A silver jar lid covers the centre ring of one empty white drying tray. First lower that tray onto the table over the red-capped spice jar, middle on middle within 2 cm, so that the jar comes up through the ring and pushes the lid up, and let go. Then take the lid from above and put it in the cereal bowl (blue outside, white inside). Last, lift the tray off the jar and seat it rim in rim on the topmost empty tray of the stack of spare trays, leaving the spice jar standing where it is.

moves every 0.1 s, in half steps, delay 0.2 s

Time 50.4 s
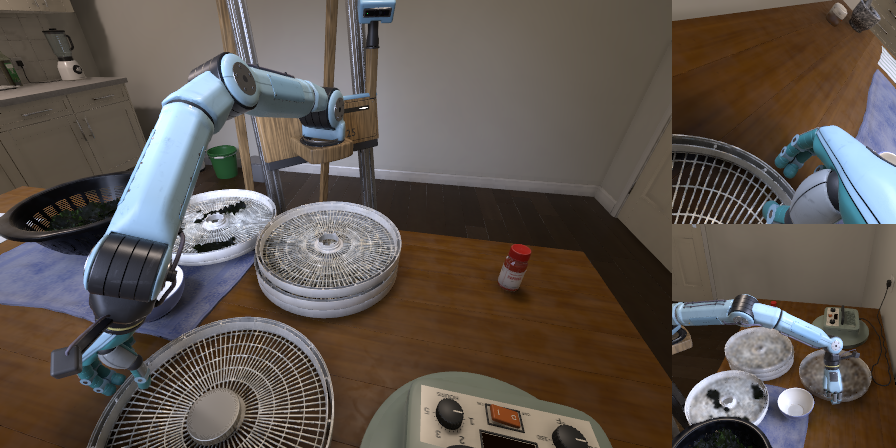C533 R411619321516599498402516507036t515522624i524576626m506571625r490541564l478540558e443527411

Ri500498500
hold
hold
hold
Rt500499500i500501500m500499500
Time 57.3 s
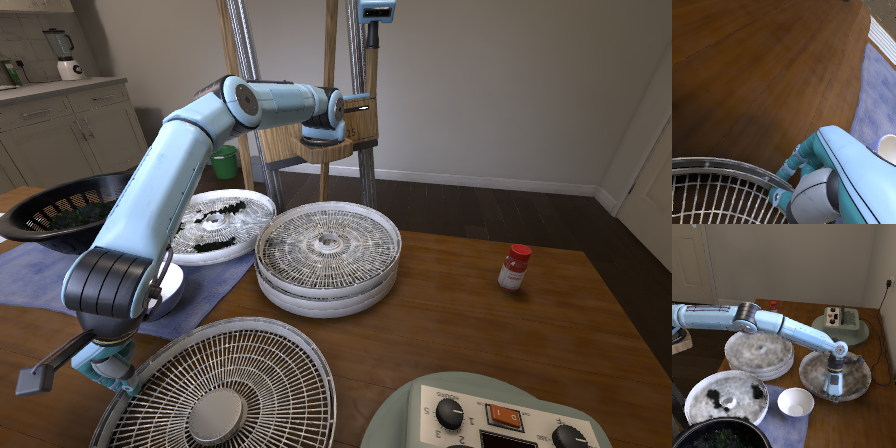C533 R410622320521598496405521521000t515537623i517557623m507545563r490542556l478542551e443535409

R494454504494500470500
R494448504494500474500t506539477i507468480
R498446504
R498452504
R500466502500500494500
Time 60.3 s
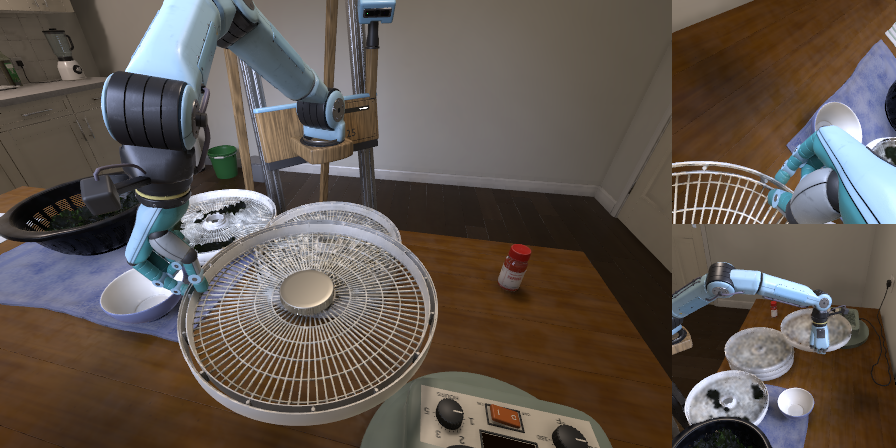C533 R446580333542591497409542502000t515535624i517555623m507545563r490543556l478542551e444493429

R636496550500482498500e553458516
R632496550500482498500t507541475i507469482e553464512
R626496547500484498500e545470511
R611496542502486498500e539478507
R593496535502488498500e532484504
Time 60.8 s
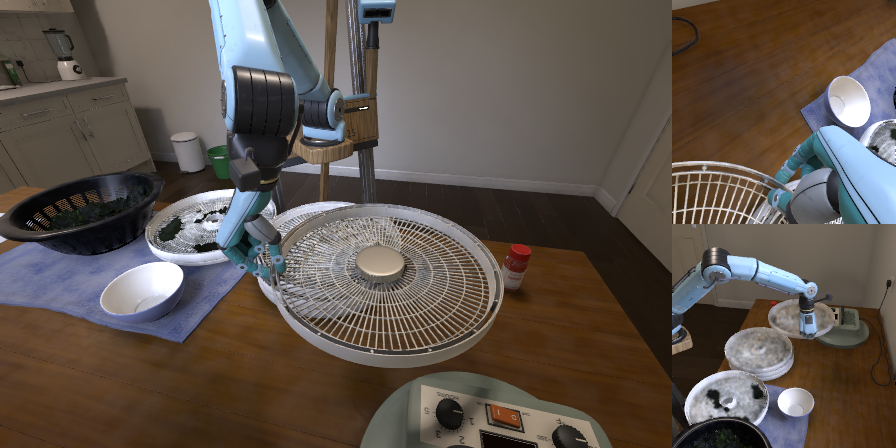C533 R473580343542591502410542491000t516535624i517555623m507545563r490543556l478542551e454484433

R570496527500490498500e522490502
R548496521
R529496514500496496500
hold
hold
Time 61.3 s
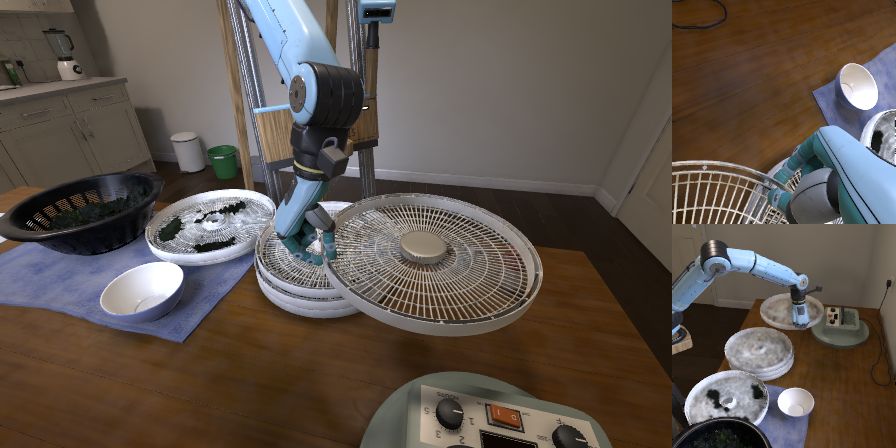C533 R490580349542591506411542484000t516536624i517555623m507545563r490543556l478542551e461481434

hold
R500496502502500498500
hold
hold
hold
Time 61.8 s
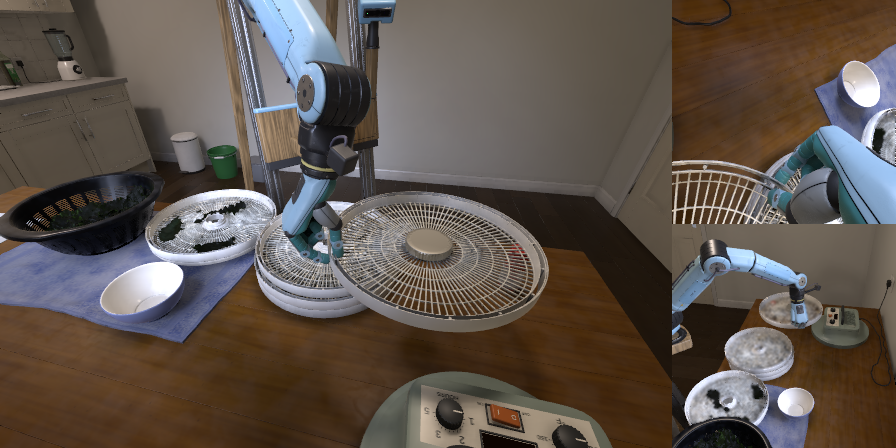C533 R492580350542590506411543483000t516536624i517555623m507545563r490543556l478542551e461480434

R508496503
R519498507500498498500
R539498511500496498500
R557500518500494498500
R582502524500494498500
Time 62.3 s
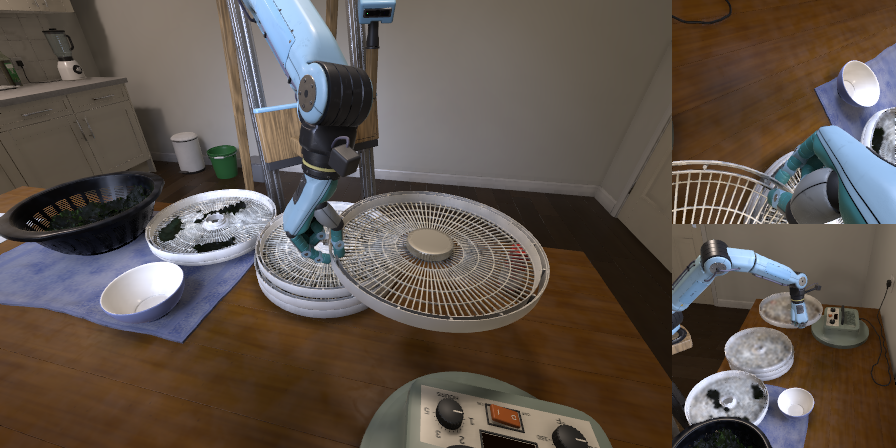C533 R493580350542590507411543483000t516535624i517555623m507545563r490543556l478542551e461481434

R600502529500492498500i506470483
R617504531500490498500
R627502535500490498500
R633504536500490496500
R635504536500490496500
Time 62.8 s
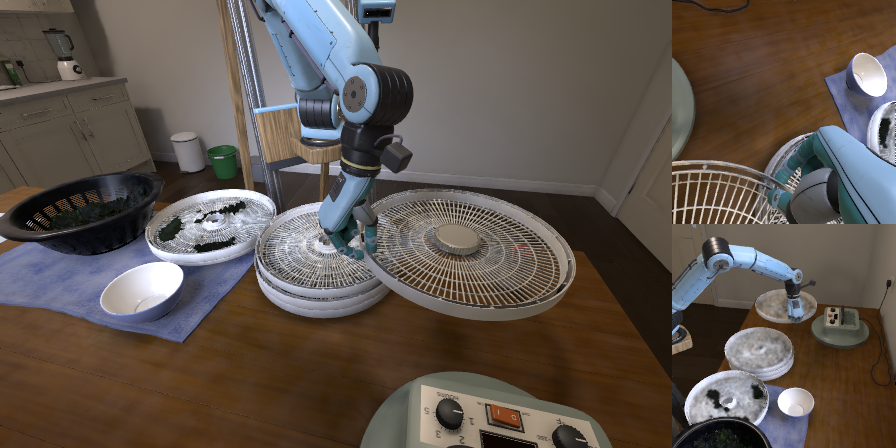C533 R508581354542590509412543479000t516536623i517555623m507545563r490543556l478542551e468480432

R633504536500488496500
R629506535500488498500
R615514532500490498500
R598524525500492498500
R574538519500494496500
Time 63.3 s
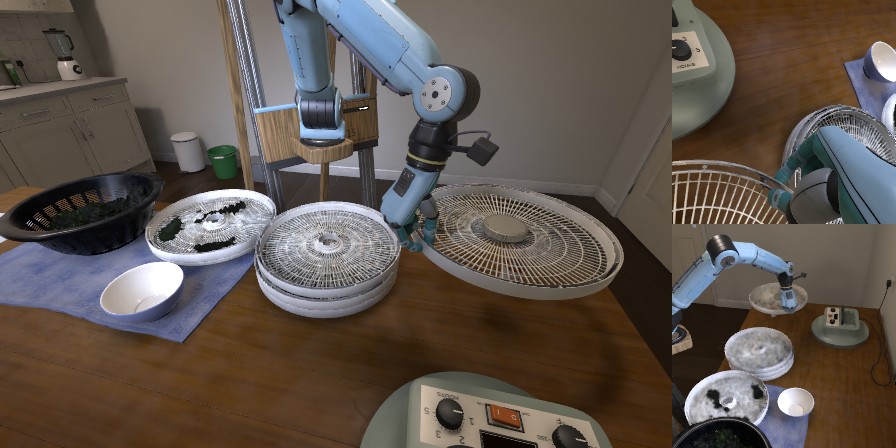C533 R534583360541590511414543473000t516536623i517555623m507545563r490543556l478542551e480482429

R553546512500494496500
R533544508
R518536505
R510522503
hold
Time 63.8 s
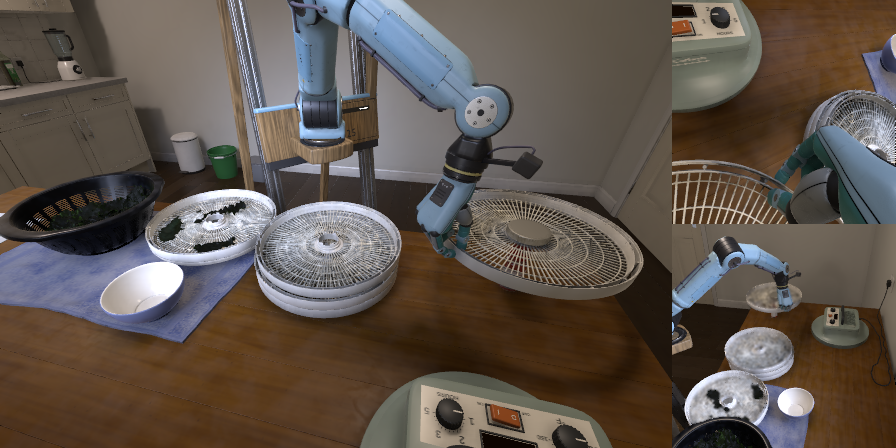C533 R549590364541590513415543468000t516536623i517555623m507545563r490543556l478542551e488486425

hold
hold
Rt506542474
hold
R498496502502500498500
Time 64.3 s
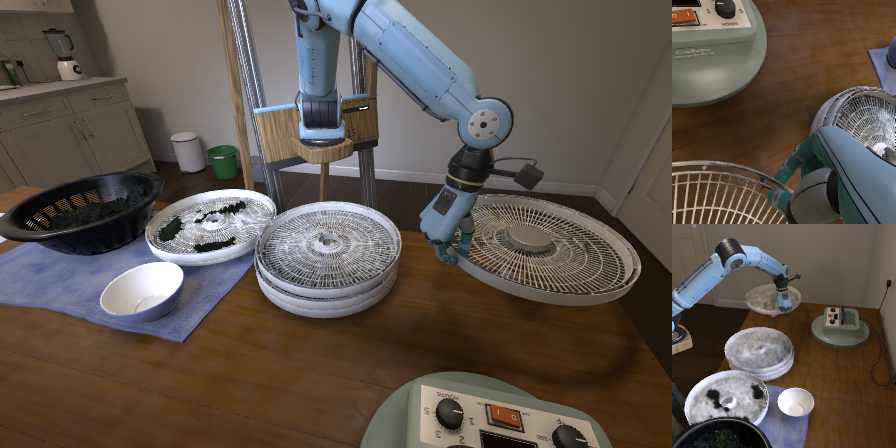C533 R550594364541590513416543468000t516536623i517555623m507545563r490543556l478542551e489488424

R498504502
R498512502504500500500
R498524504
R500530504
R500530504
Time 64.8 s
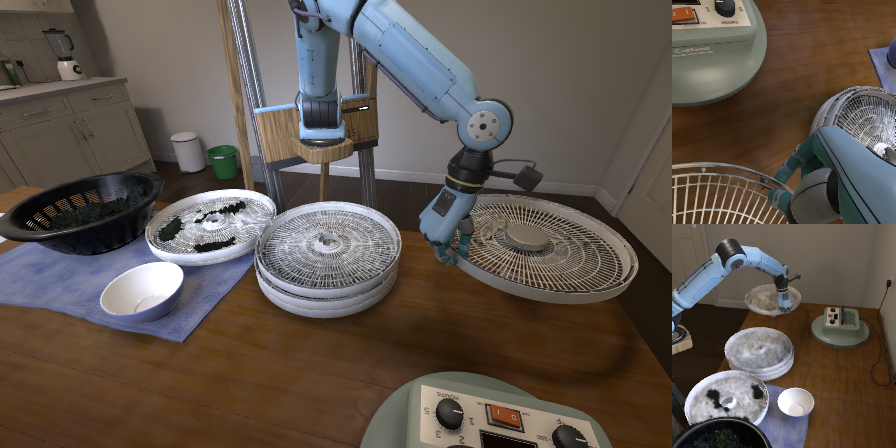C533 R550595364541590514415543468000t515536623i517556623m507545563r490543556l478542551e489489423

R500526502
R500516502
hold
hold
hold
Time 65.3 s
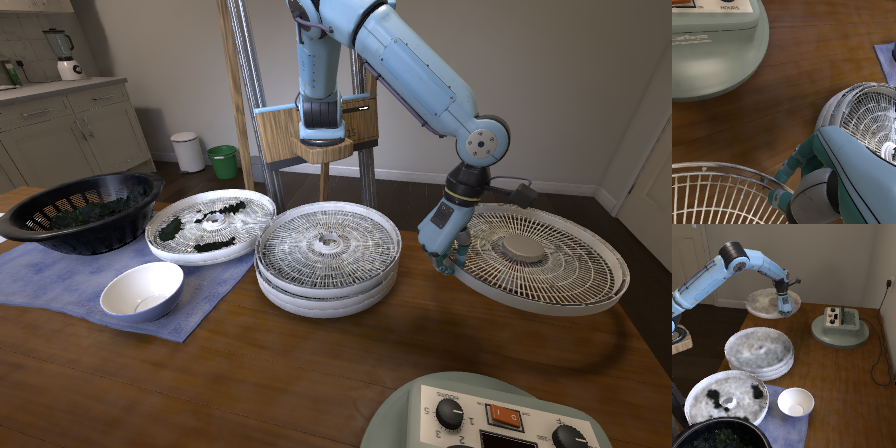C533 R550601364540590515415543469000t515536623i517556623m507545563r490543556l478542551e490492421

R500504500
R502512498e512506495
R504528498500500500500e517514491
R504542500e521520486
R502556502498500502500e521530480
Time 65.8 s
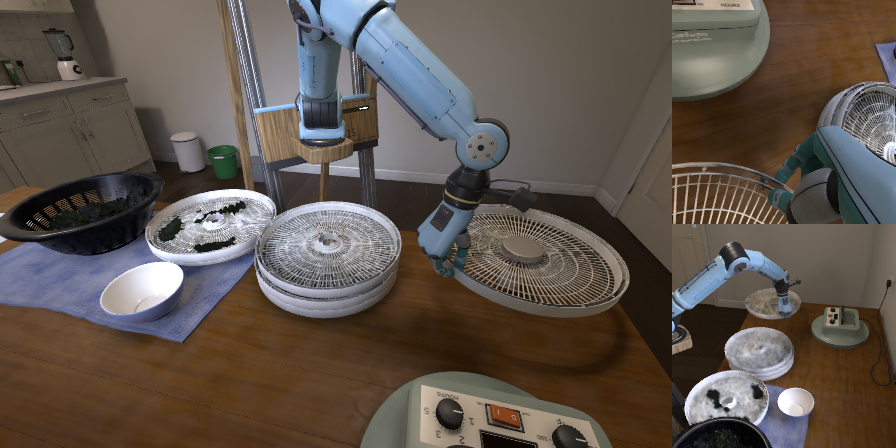C533 R550602364540590515415543469000t515536623i517556623m507545563r490543556l478542551e490492420

R500562502498500504500e520534478
R500564502498500504500e522538476
R500562502498500504500e522536478
R500554502e519534481
R500544504e515528485
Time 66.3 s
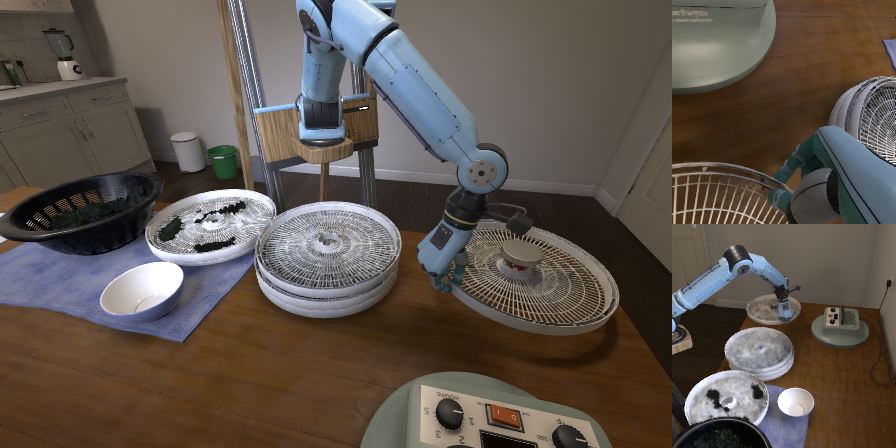C533 R551613363537592514414540469000t515536623i517556623m507545563r490543556l478542551e495497417

R500534502500500500500e509522487
R500524502e505518490
R500514502t508542474e501512492
Re500506496
hold
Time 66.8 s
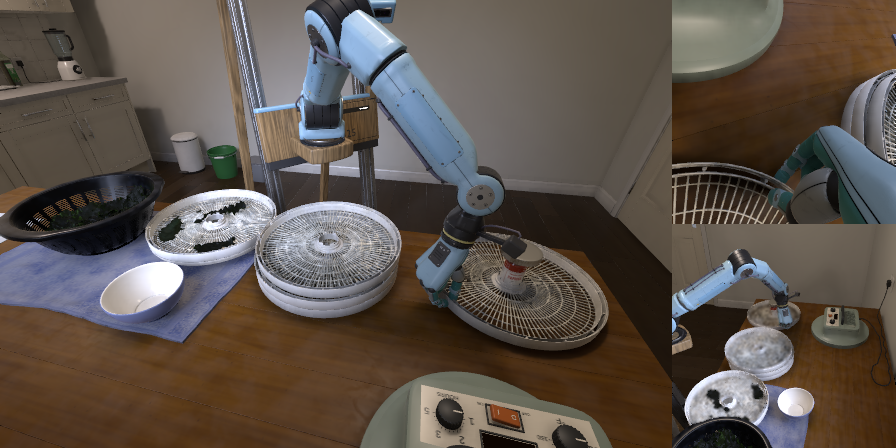C533 R551622364535593513413538468000t515536623i517556623m507545563r490543556l478542551e498503414

hold
R500500502500500500500t506533483i504477489
Rt502512496i501492497
Rt500499500i500501500
R500500502500500500500
Ri500501500
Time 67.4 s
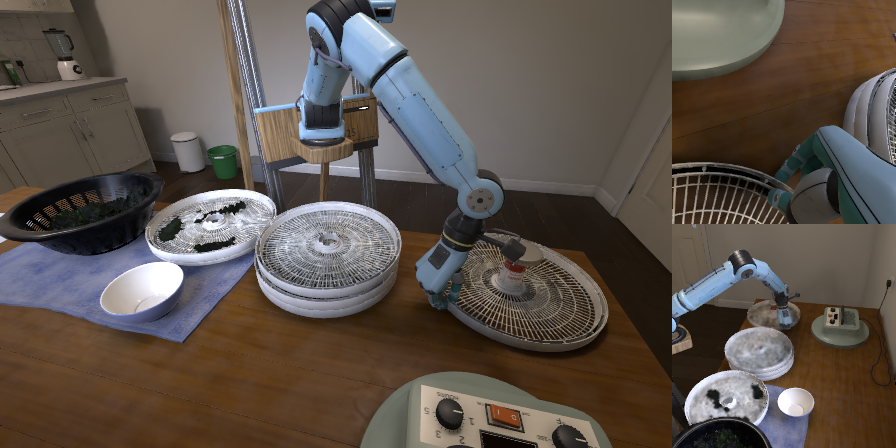C533 R551623363535593513413538468000t515535624i517556623m507545563r490543556l478542551e499503414

Rt500500499
Rt500498499i500502500
R498494502t500493500i499507501m500500502r500499502l500499501
R498490502t500493501i499510502
R498480502m500499507r500498506l501498505
R500470502t500497501i499508501m500499504r500499504l501499504
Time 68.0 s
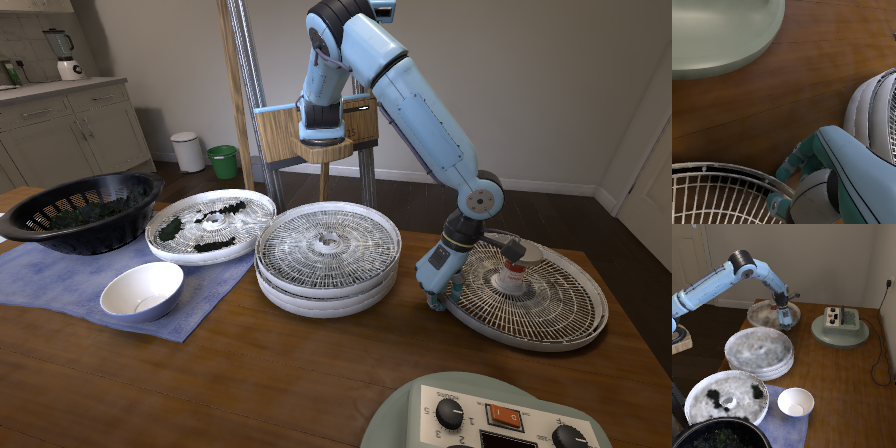C533 R551623364535593513413538468009t515529623i516562624m507545564r490543557l478541551e499503414

R502450504t500497500i499506500m500500506r501497504l501499506
R506430504498500502500t500498500i499502500m500500505r501498503
R511414507t500495500i500504500m500500505r500499503l501499503
R517404509498500504500t500497500i500502500
R523400510498500506500t500494500i500505500l500500501
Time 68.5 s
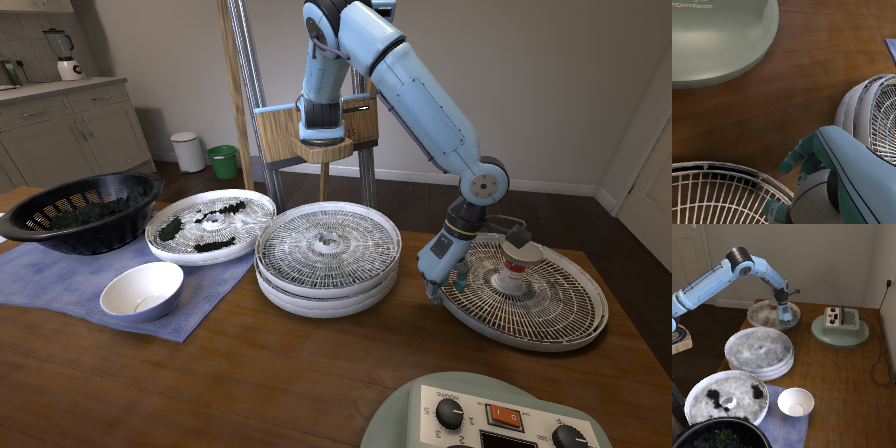C533 R551613364535593513413537468020t515523624i515573625m507544573r490539564l479539559e497498417

R529402514497500508500t500497500i500502500r500501501
R542408519495500512500t500495500i500504500r500501501
R554420522495500514500t500498500i500502500r500501501
R568438529493500519500t500495500i500505500
R579456532492500521500t500498500i500502500
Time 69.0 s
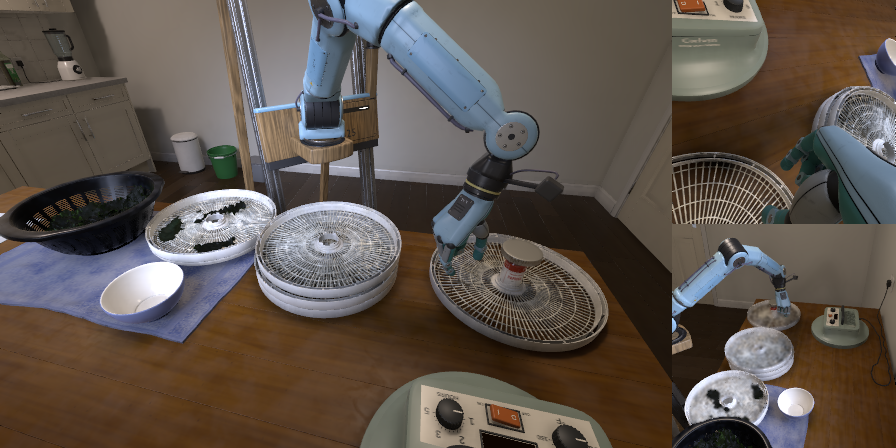C533 R557596366529595511411531467029t515517624i515578625m507544574r490540565l479539560e501490424

R585474536492500521500t500495500i500504500
R587486536492500521500t500498500i500502500
R589496538492500521500t500495500i500505500
R589502538492500523500t500498500i500502500
R587504538492500523500t500495500i500504500
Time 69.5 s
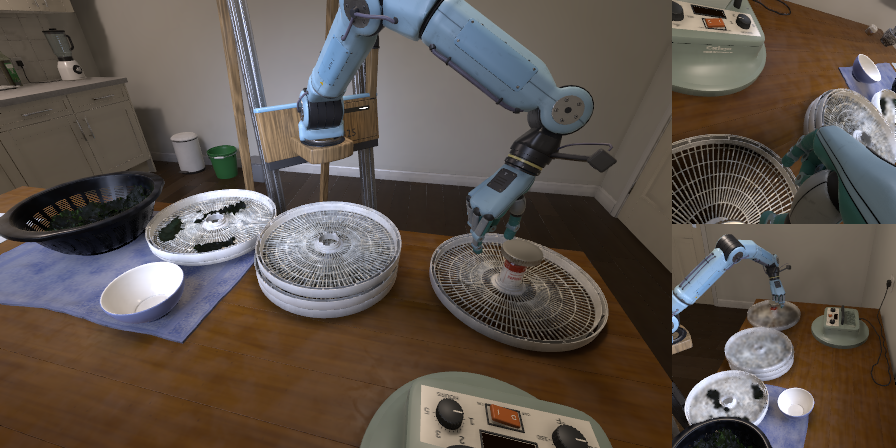C533 R571590371517598506408518466035t514513624i515582625m507544574r490540566l479539560e514491426

R583504536492500521500t500498500i500501500
R570502531493500517500t500495500i500505500
R554502524493500513500t500493500i500507500
R531502516497500508500t500490500i500510500
R517500509t500490500i500510500
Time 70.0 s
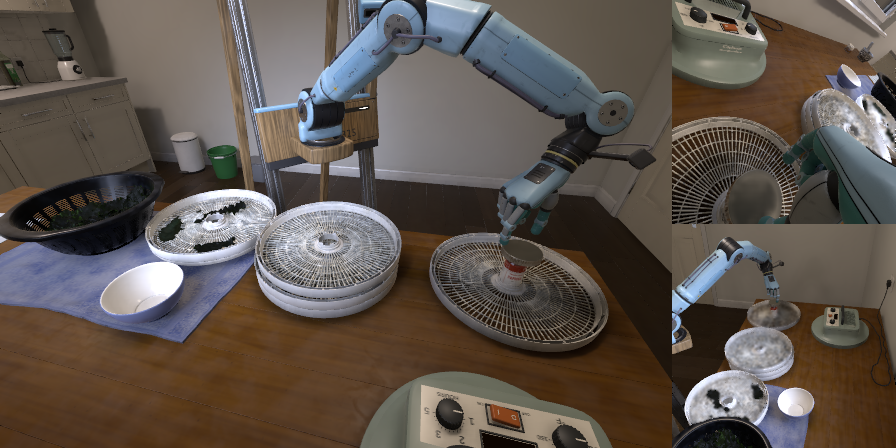C533 R587591378503600501406503465044t515507624i515588625m507544574r490540566l479539560e532499429

Ri500506500
Ri500501500
hold
hold
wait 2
R498498500
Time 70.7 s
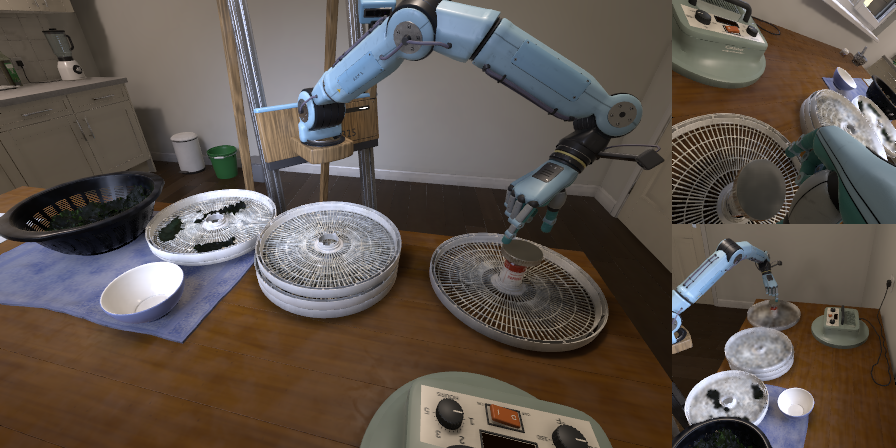C533 R590592379500600500406500465061t514495624i515598626m507544574r490540566l479539560e537502430

R498498498
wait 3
R498498502
hold
hold
R498506498
R498516496t500502500i500499500
R500530494t500504501i500497501
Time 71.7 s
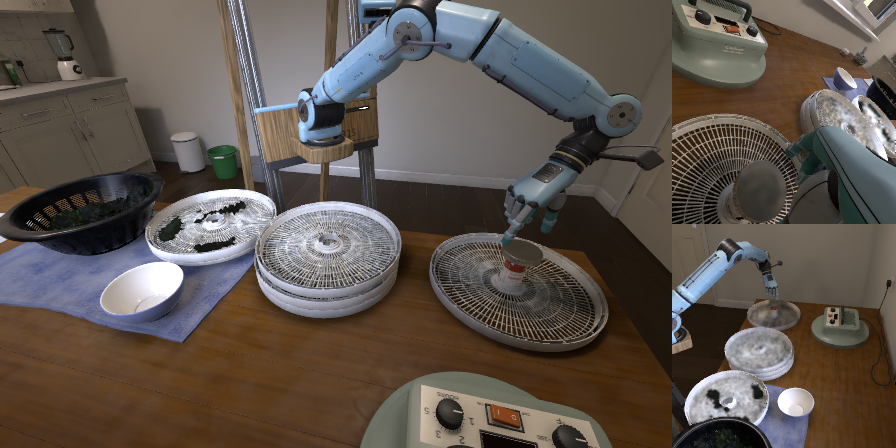C533 R590592379500600500406500465061t514495624i515598626m507544574r490540566l479539560e536502430

R500540494t501508501i501493501m500500498r500500498l500500498
R500540496t500502500i500498500m499500500r500500501l501500500
R498534498t500500499i500499499m500500501r500500501
R498520500t500502500i500499500m500500501r500500501
Rt500499500i500502500
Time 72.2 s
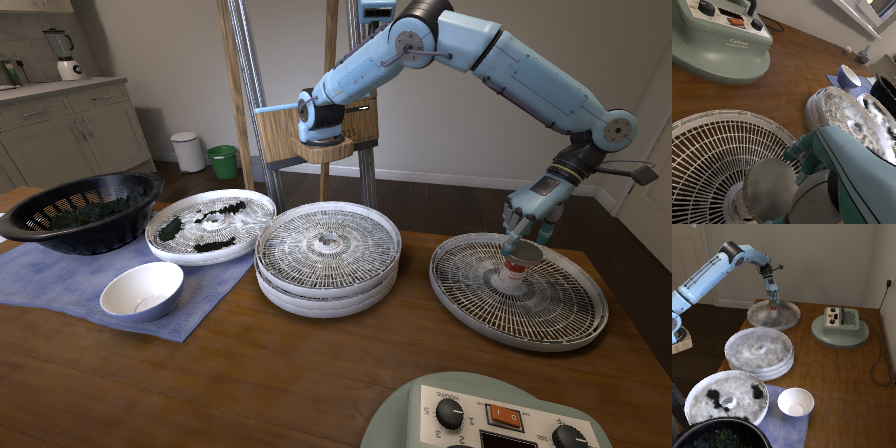C533 R590598377500600500406500465053t515501625i515593626m506544573r490540566l479539559e537506428

Rt500499500i500501500
Rt500500499i500501499
Rt500505500i500496500
Rt500508500i500493500
Rt500506500i500490500
Rt500501500i500501500
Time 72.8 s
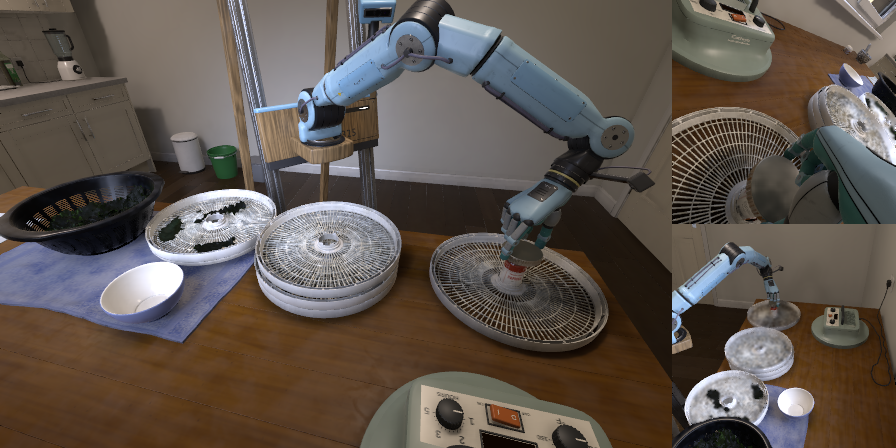C533 R590601377500600500406500465050t515503624i515592626m506544574r490540566l479539560e538507428

Rt500507500i500497500m500500499r500500499l500500499
Rt500513500i500491500m500500497r500500497l500500497
Rt501515500i501486501
Ri501486501m500500497r500500497l501500497
Rt500516499i501484500m500500497r500500497
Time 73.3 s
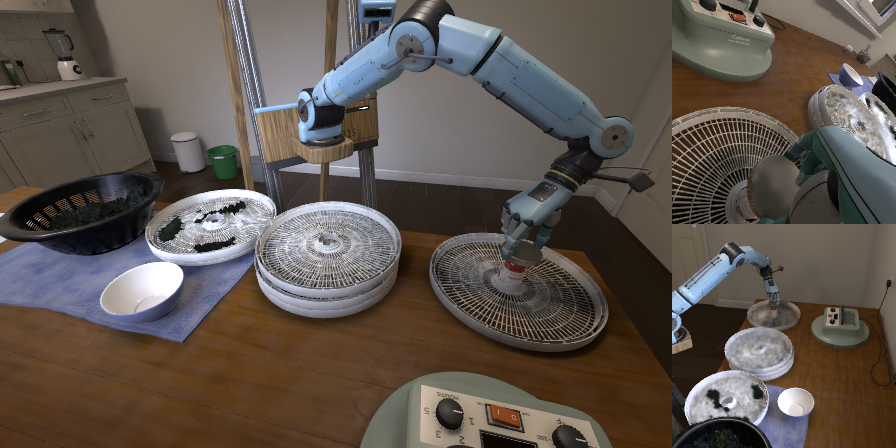C533 R590601377500600500406500465046t515506624i515590625m506544572r490540564l479539558e538507428

Rm500500497r500500497l501500498
Rm500500497r500500497l500500498
hold
Rm500500497r500501497l500500498
hold
Rt501516500m500500497l500501498
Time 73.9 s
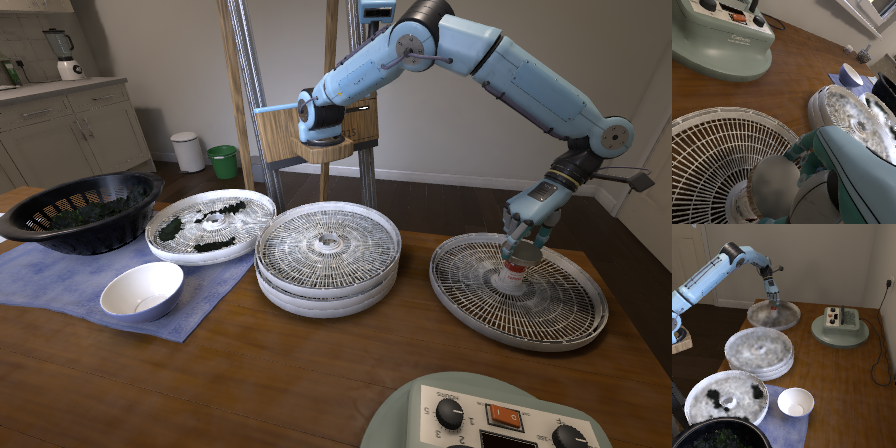C533 R590601377500600500406500465045t515506624i515590626m506544567r491540559l479539554e538507428

hold
R500498502m500501498r499501499l500501499
R500498504
hold
Rt501516499r500501499l500501499
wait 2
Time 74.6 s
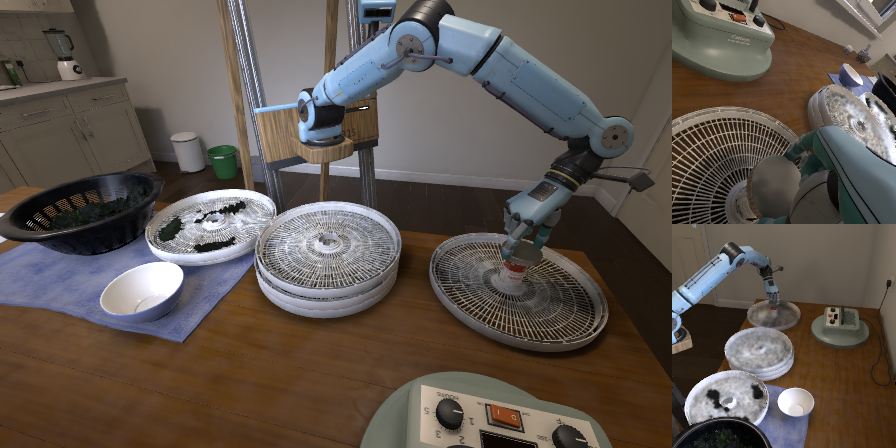C533 R590600377500600500406500465046t515506625i515590626m506545563r490542557l479540551e538507428

R500486502
R498470500
R490450501
R478438500
R452444498500502500500
R423460496500504500500
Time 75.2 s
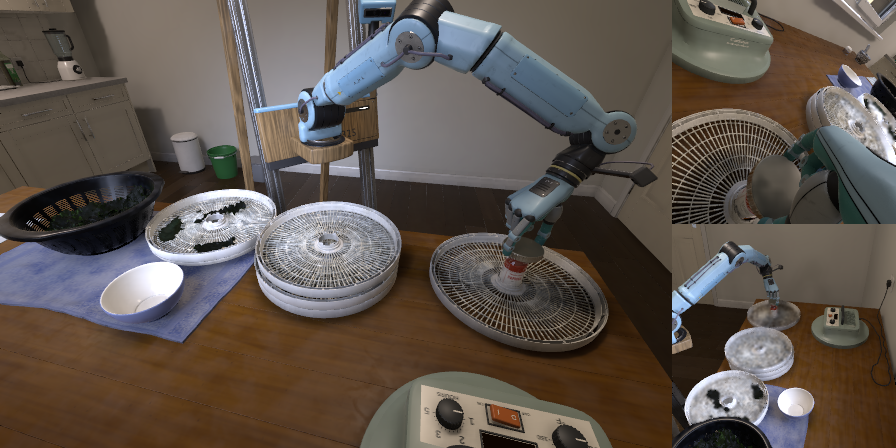C533 R590597377500600500406500465046t515506625i515590626m506545563r490542556l478541551e537505428

R393478494500506500500
R369488494500506500500
R357494493500508502500
R351496491500508502500
R349498491500508502500
